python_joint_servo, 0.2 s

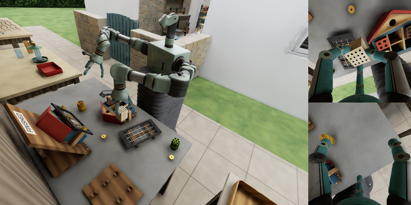R joints 107 63 -100 127 -139 99 -2, 492 -318 198, 46 -10 -88, -73 -60 -31, 142, tips 0 -82 147, 71 41 147, -71 41 147. L joints 104 33 -99 98 -112 106 -49, 510 154 183, 0 0 -100, 19 -98 0, 45, tips 0 24 145, 30 -16 146, -30 -16 146. Torso joints 350. Base. Camera 797 693 738, -56 -54 -63, -76 64 11
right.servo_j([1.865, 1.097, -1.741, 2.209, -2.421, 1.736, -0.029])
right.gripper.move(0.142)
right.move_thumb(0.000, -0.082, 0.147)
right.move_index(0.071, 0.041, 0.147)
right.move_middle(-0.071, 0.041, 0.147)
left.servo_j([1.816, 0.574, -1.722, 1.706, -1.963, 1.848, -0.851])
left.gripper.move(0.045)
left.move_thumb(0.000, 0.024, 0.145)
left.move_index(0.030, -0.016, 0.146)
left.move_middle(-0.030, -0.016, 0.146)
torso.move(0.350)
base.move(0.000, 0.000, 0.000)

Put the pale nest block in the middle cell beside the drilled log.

left.servo_j([1.795, 0.431, -1.668, 1.762, -1.964, 1.850, -0.649])
left.gripper.move(0.031)
left.move_thumb(0.000, 0.015, 0.142)
left.move_index(0.006, -0.008, 0.137)
left.move_middle(-0.005, -0.009, 0.137)
